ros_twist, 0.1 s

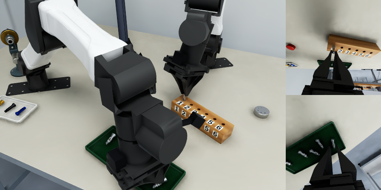R 503 -23 34, 12 5 -99, 93 34 13, 19. L 284 122 67, 16 -31 -94, 89 46 0, 11. Camera 787 -128 477, -77 19 -61, 24 97 1

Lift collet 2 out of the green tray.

right_twist: {linear: {x: 0.010, y: 0.006, z: -0.031}, angular: {x: 0.02, y: -0.03, z: 0.00}}
right_gripper: {position: 0.019}
left_twist: {linear: {x: 0.000, y: 0.000, z: -0.040}, angular: {x: 0.00, y: 0.00, z: 0.00}}
left_gripper: {position: 0.001}
